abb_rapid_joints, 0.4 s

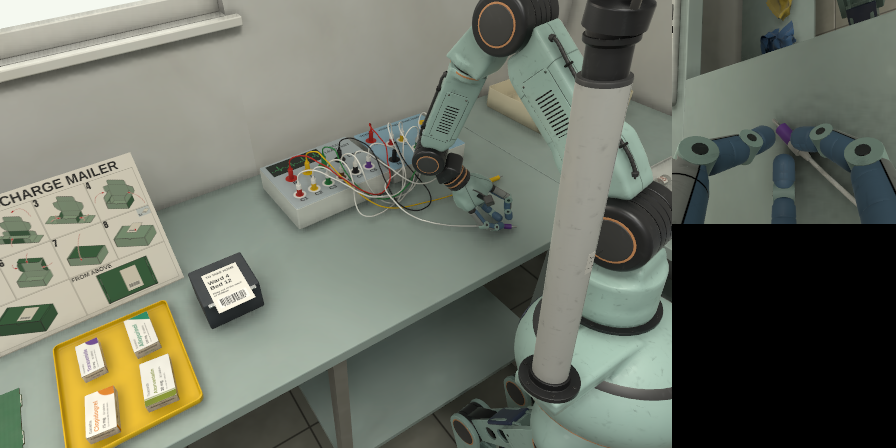R joints -8 32 122 -35 60 -13, 268 -77 31, -46 -55 -70, 44 54 -71, 15, tips 0 -16 146, 13 7 146, -13 8 146. Torso joints 269. Base. Camera -297 667 785, 67 -35 -65, -51 -86 -6
MoveAbsJ [-8.4,32.3,121.7,-34.5,60.4,-13.1], vmax, fine, tool0;
g_MoveTo 15.2;
Set_thumb [0.0,-16.5,146.3];
Set_index [12.9,7.3,145.7];
Set_middle [-13.4,7.6,145.7];
Set_torso [269.0];
Set_base [0.0,0.0,0.0];

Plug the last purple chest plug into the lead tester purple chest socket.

MoveAbsJ [-8.1,34.5,121.8,-35.6,58.4,-11.5], vmax, fine, tool0;
g_MoveTo 18.9;
Set_thumb [0.0,-17.6,146.8];
Set_index [14.8,8.2,146.4];
Set_middle [-15.5,9.0,146.4];
Set_base [0.0,0.1,0.0];
